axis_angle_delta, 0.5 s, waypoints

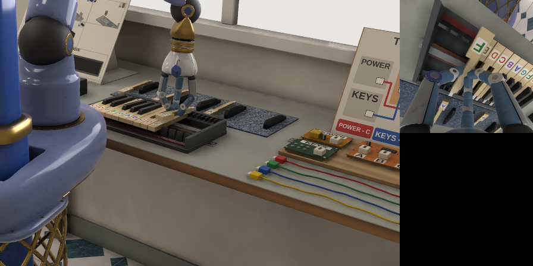R 352 -188 69, -9 3 -100, 26 96 0, 6, tips 0 -15 146, 6 7 143, -5 7 143. Base. Camera -1140 -750 611, 89 29 -35, 33 -94 5

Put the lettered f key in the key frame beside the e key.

position: 0.1 0.0 -1.0; rotation: 0.60 0.79 -0.12 1.0; gripper: 1.1; thumb: 0.0 2.4 -1.4; index: -2.0 -1.5 -1.7; middle: 1.9 -1.5 -1.6
base: 0.0 0.0 0.0
